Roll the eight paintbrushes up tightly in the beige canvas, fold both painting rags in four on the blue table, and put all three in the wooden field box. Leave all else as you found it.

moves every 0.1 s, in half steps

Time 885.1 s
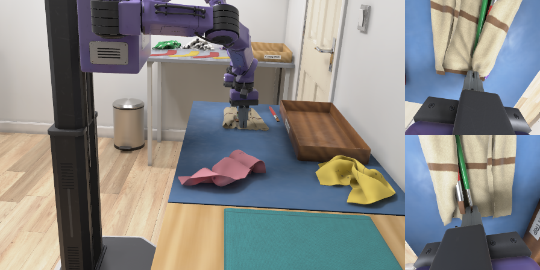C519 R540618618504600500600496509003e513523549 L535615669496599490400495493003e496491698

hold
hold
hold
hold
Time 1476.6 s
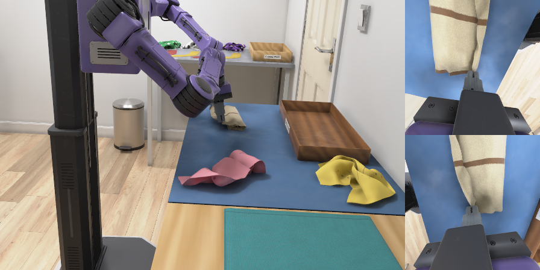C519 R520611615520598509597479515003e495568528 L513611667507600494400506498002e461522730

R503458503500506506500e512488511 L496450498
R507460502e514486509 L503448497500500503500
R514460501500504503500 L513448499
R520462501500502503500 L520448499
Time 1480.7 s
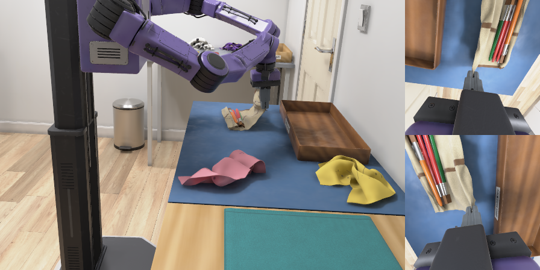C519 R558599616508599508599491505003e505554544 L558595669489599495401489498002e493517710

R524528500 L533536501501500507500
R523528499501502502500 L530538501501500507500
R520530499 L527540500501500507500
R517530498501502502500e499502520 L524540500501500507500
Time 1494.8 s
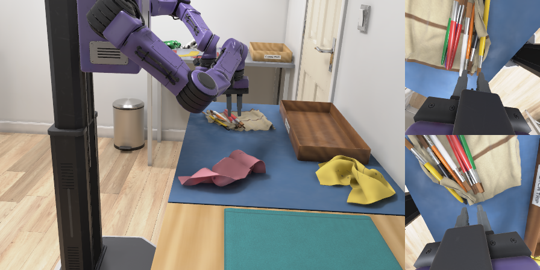C519 R531605609508599507600493497023e497564527 L509605650507600496407505463025e473520725

R508520503 L476522481507480502500
R507516502497502500500e498506513 L481516487506486500500
L489508494503492500500
hold
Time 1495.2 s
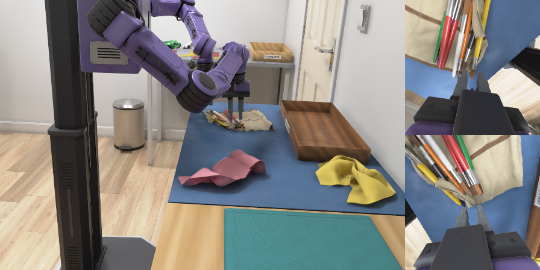C519 R532607609508600505600493496023e497565529 L507608648507600500410506456025e478521722

hold
L499500498
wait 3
R500506500498500501500 L500504500
R503512500497500503503 L498510501500500503500
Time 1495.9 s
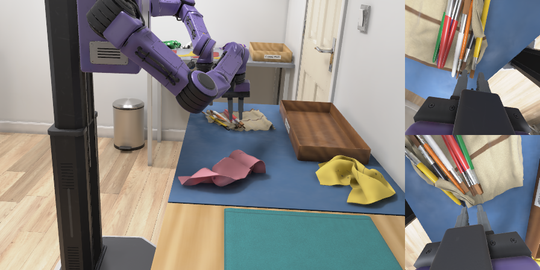C519 R532608609507600505600493496024e497565529 L506608648507600499411506455025e478521722

R504520502 L498518501501500504500
R506526500495500504500 L498522501500500506500
R506530500495500504500 L497524500500500506500
R508530501495500504500e495508515 L496524501500500506500
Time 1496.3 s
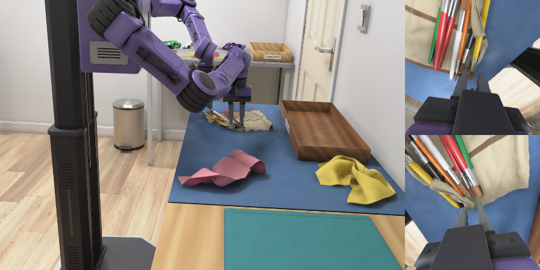C519 R533612610505600502600495496026e497565531 L506612648503600499411503455025e480522721

R507530502497500505500e495510515 L496524501501500504500
R506530500e495508515 L497524500501500504500
R506526500497500503500e498504513 L497520500501500504500
R506520500497500503500e498502510 L497516500501500504500
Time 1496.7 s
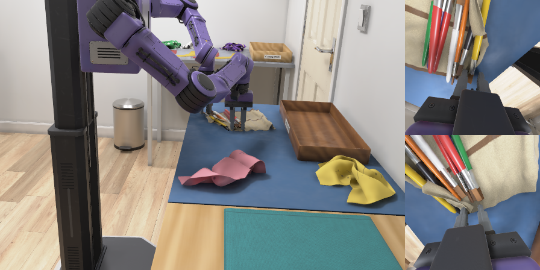C519 R534617610503600501600497496026e496566533 L505615648501600500411501455025e481523720

L498510501500500503500
hold
L500502500
hold
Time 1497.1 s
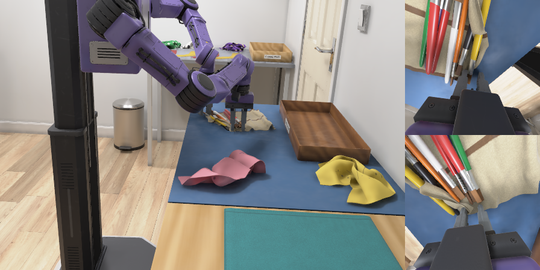C519 R534618610502600500600498496026e497567534 L505617648500600500411500455025e482524720

hold
hold
hold
hold
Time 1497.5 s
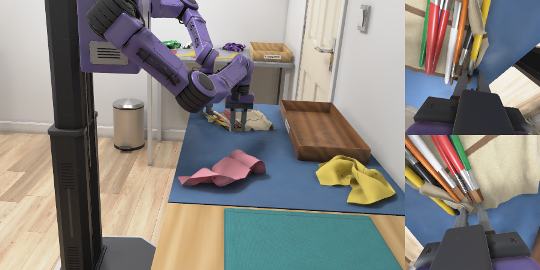C519 R534618610502600500600498496026e497567534 L505617648500600500411500455025e482524719

R500502500500500500495 L500500500500500500495
hold
R500502500500500500497 L503500500
hold
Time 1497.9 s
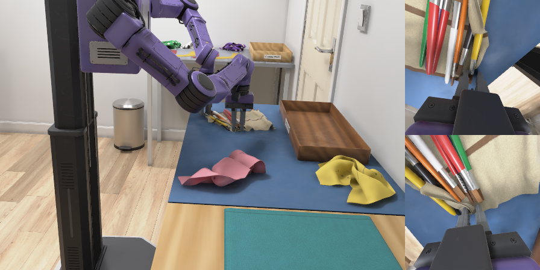C519 R534618610502600500600498496018e497567534 L505617648500600500411500455020e482524719

hold
hold
R500500500500500500495 L500500500500500500495
hold
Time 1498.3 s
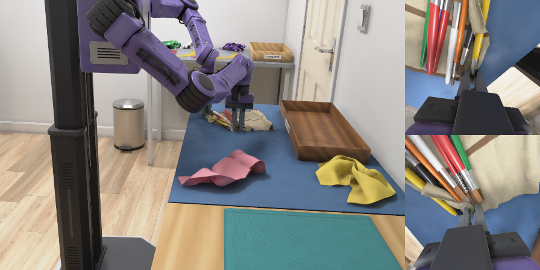C519 R534618610502600500600498496013e497567534 L505617648500600500411500455015e482524719

hold
hold
R502500499500500500496 L500500500500500500496
L501500502
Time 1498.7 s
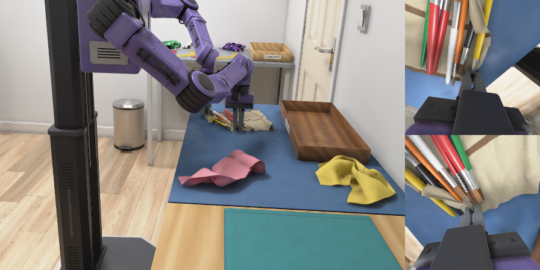C519 R534618610502600500600498496009e497567534 L505617648500600500411500455011e482524719

R500502500500500500497 L503500500500500500497
R500502500
R500502500500500500505
R500502500500500500497 L500500500500500500497
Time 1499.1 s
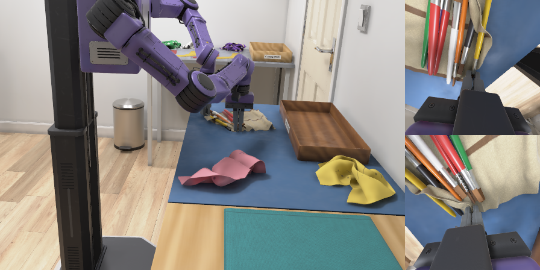C519 R534618610502600500600498496006e497566534 L506617648500600500411500455007e482524719

R500502500500500500497
L501500502
hold
hold
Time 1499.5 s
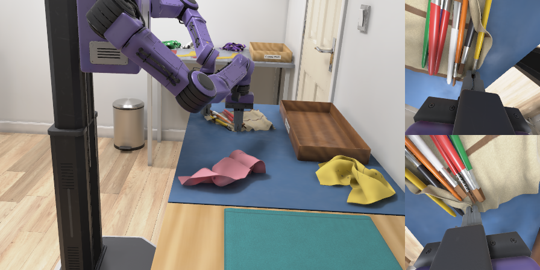C519 R534618610502600500600498496003e497566534 L506617648500600500411500455007e482524719

R500502500500502500505
hold
hold
hold
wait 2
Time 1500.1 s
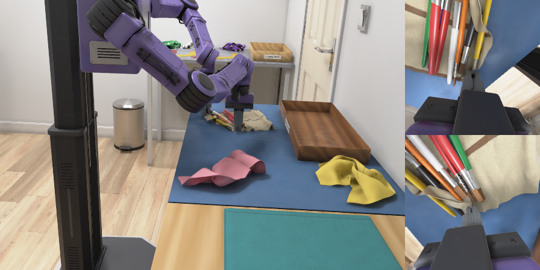C519 R534618610502600500600498495003e497566534 L506617648500600500411500455007e482524720

hold
hold
hold
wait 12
L498500501
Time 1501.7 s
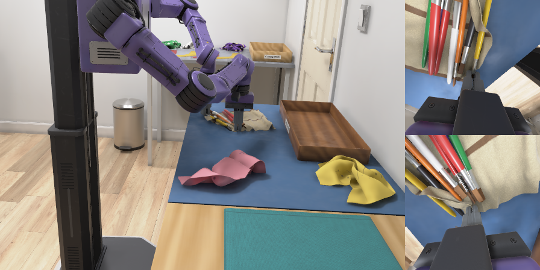C519 R534618610502600500600498495003e497566534 L506617648500600500411500455007e482524720

L498498504
L497498508
L495498512500502500500
L492498515
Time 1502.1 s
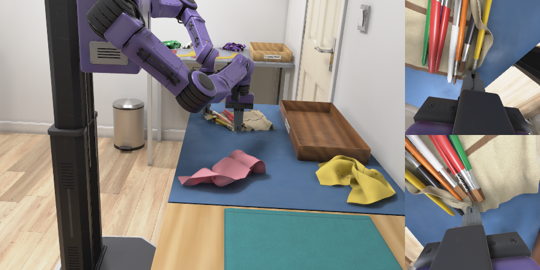C519 R534618610502600500600498495003e497566534 L505616650500600500410500456007e480524720

L493498517
L493496517500502500500
L493496517
L493496517500502500500
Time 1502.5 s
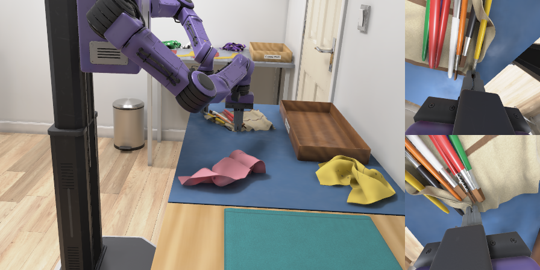C519 R534618610502600500600498495003e497566534 L504616652500600500410500456007e477523723

L493498517
L493498517500502500500e476504513
L492498515e476504513
L492496515501502502500e476506513
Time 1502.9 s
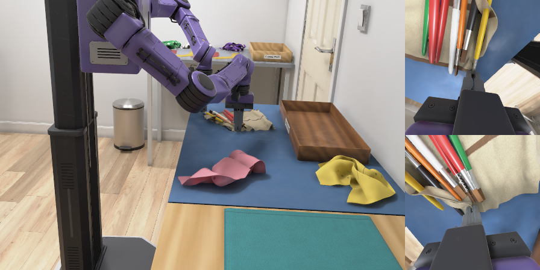C519 R534618610502600500600498495003e497566534 L503615655500600499409500457007e473524725

L492496515501502502500e479504510
L493498514e485498507
Le490498506
L500500506
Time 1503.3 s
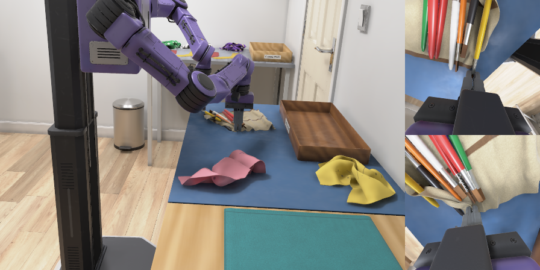C519 R534618610502600500600498495003e497566534 L502615657499600500409499458007e470524726

hold
hold
hold
hold
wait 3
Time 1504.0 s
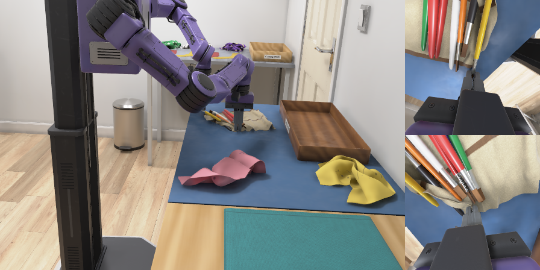C519 R534618610502600500600498495003e497567534 L502615658499600500409499458007e470524726

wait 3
L500496500
L500490503499502498500
L501480507
L505472512500504500500
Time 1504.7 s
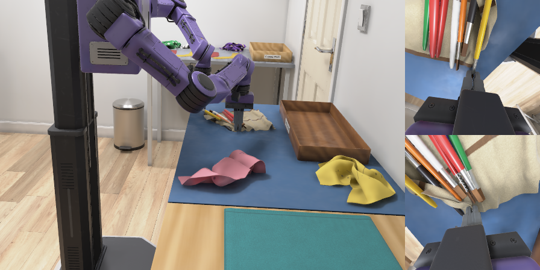C519 R534618610502600500600498495003e497567534 L502614658500600500409500459007e468523727

L510464515500506500500
L519460515500508500500
L530466511500510500500
L543474507500510500500
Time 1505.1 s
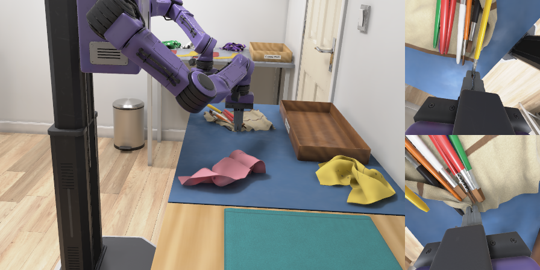C519 R534618610502600500600498495003e497567534 L504607661500600500407500463007e465521728

L552482502500508500500
L557488501500508500500
L558492500500508500500
L560494498500508500500
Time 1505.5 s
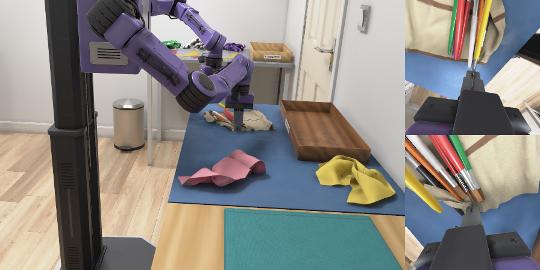C519 R534618610502600500600498495003e497567534 L513605661500600500405500467007e470520726

L558498497500506500500
L557500495500506500500
L557504493500506500500e538502480
L556506491500508500500
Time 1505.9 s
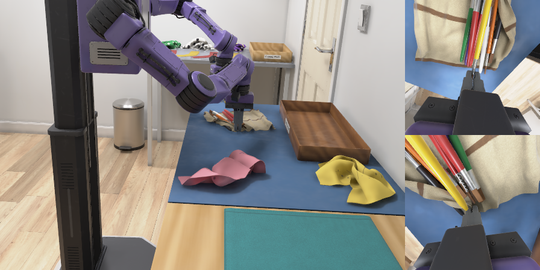C519 R534618610502600500600498495003e497567534 L523605661499600500404499471007e477519723

L556510491500508500500
L555512490499508498500
L553518488500508497500
L549524486500508497500
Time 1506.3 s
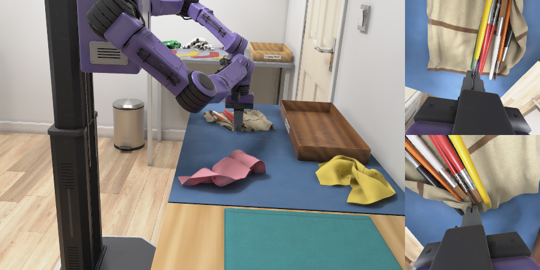C519 R534618610502600500600498495003e497566534 L532607659499600500403499476007e483519718

L536534487
L525542489
L512544492e517526483
Re497502500 L506540495e511522488
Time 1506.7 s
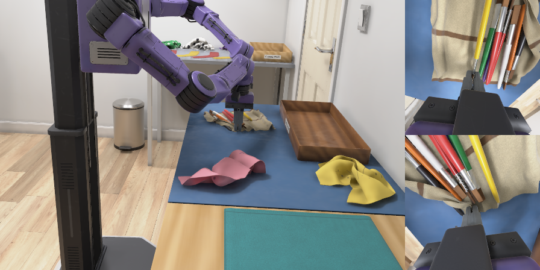C519 R534618610502600500600498495003e497566534 L537612657500600500402500478007e489522714

L502530499e506520492
L502520499e503508497
L502510499
hold
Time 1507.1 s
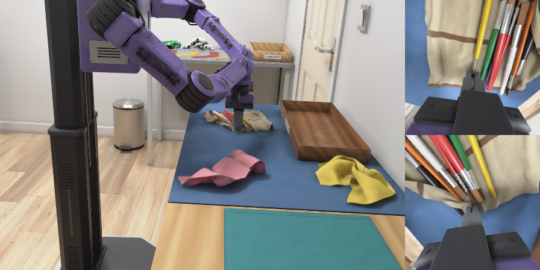C519 R534618610502600500600498495003e496567534 L538617657500600500402500478007e489524713

hold
hold
hold
hold
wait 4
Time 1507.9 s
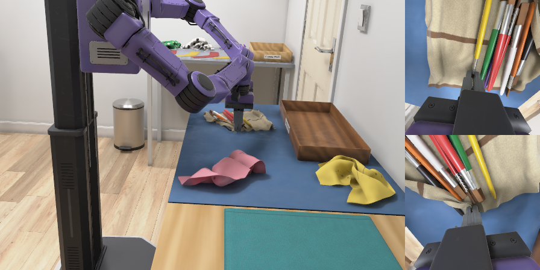C519 R534618610502600500600498495003e496567534 L538617656500600500402500478007e489524713

hold
hold
L500502500501500502505
L501502502501500502510
hold
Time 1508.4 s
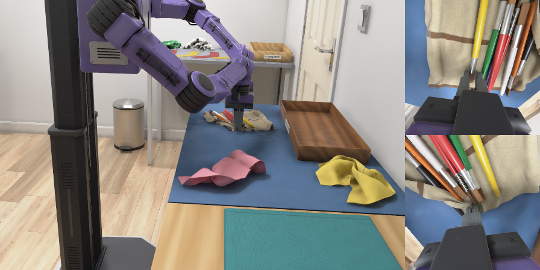C519 R534618610502600500600498495003e496567534 L538618657500600500402500478017e490524713

L501502502
L501500502
hold
L500492500
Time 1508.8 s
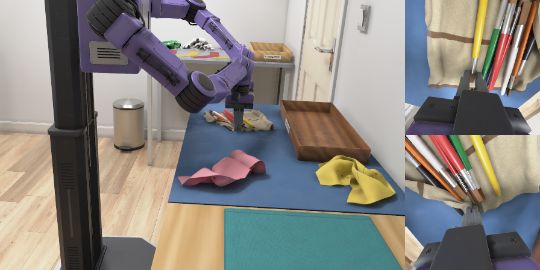C519 R534618610502600500600498495003e496567534 L538618657499600500402500478017e490524713

L499484498
L493470495499498498500
L485460492499496498503
L475456487499494498500
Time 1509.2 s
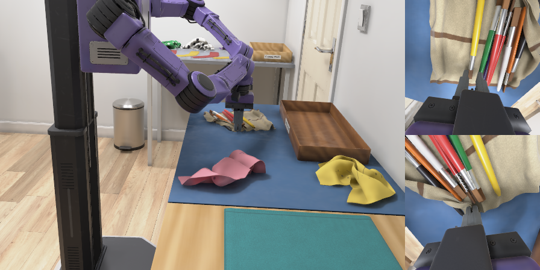C519 R534618610502600500600498495003e496567534 L537613656500600500403500477020e489522714

L464458483
L458464479500496500500e485488513
L454470474502496499500e488494513
L451478474502494499500e486492512
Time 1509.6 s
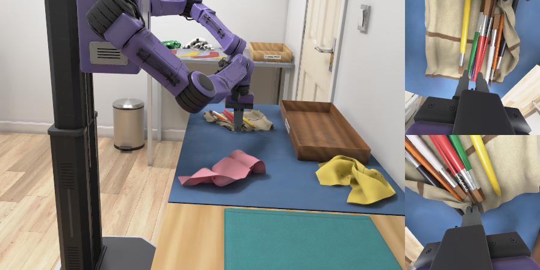C519 R534618610502600500600498495003e496567534 L530606652501600500403501474020e486519716

L449482472e494490505
L448488474499494498500e492494507
L447492472499496498503
L448500471499494498500
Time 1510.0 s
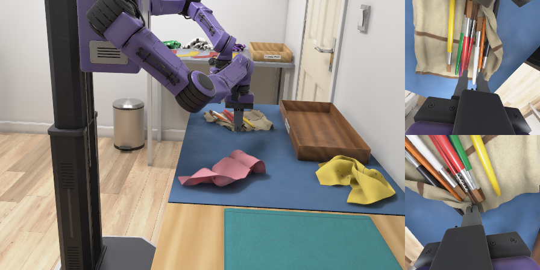C519 R534618610502600500600498495003e496566534 L521604648503600500404502471023e485518717

L451506471500494500500
L463512476
L476512484500496500500
L488510492
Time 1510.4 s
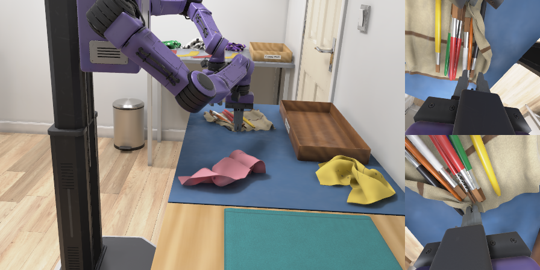C519 R534618610502600500600498495003e496566535 L515606644503600500405503468023e486519716

L495504497
hold
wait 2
L498500504
L494500511
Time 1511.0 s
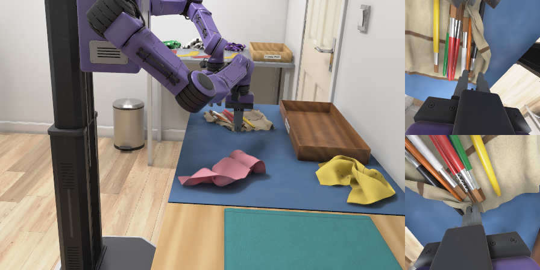C519 R534618610502600500600498495003e496566534 L514606644503600500405503468023e486519716

L489500520
L482502529
L478504535
L478506538500500503500
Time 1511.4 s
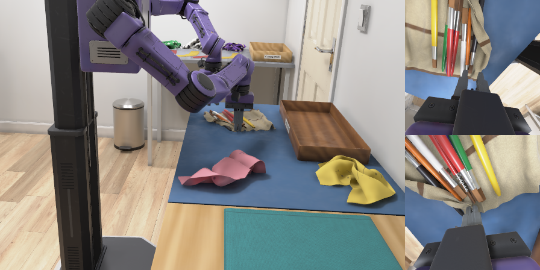C519 R534618610502600500600498495003e496566534 L512607648503600500405503468023e481519720

L479508540e456510528
L479510540e456510525
L480514538e456514522
L482518537501500502497
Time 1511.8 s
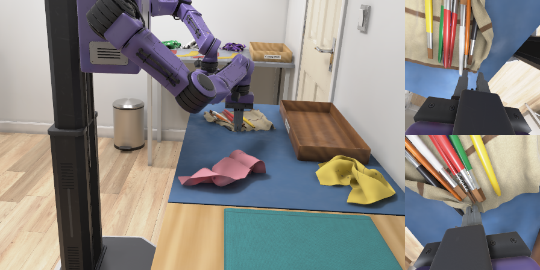C519 R534618610502600500600498495003e496567534 L509608654502600499405502468023e474520725

L485526532500500503500
L487532527501500504500
L491538521
L494538511
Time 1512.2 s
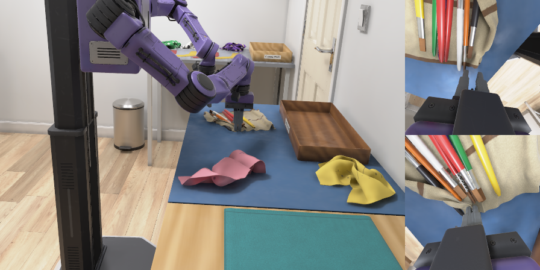C519 R534618610502600500600498495003e496567534 L506613659500600500405500468020e470522726

L497532505
L498524501
L503512500
L506506500
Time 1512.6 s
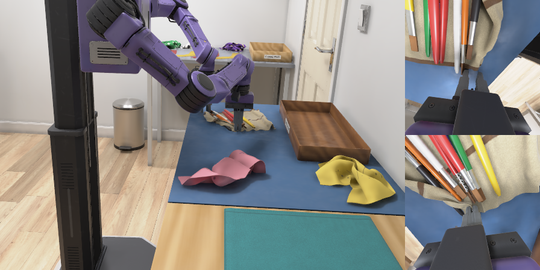C519 R534618610502600500600498495003e496567534 L505618660500600500405500468020e471523726

L510500502
L512500505
L514498504
L514500504
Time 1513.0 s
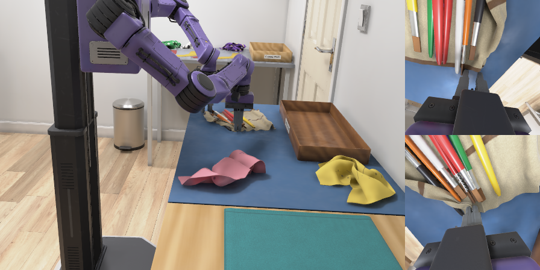C519 R534618610502600500600498495003e496567534 L507618661500600500405500468020e471523725

L514498504
L515500505
L514500504
L511498504
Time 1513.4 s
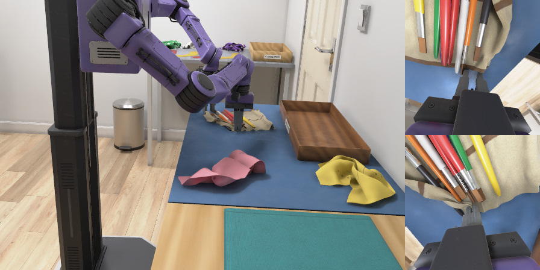C519 R534618610502600500600498495003e496567534 L510618661500600500405500468020e472523725

L506492500
L502486499
L500476494
L501468489
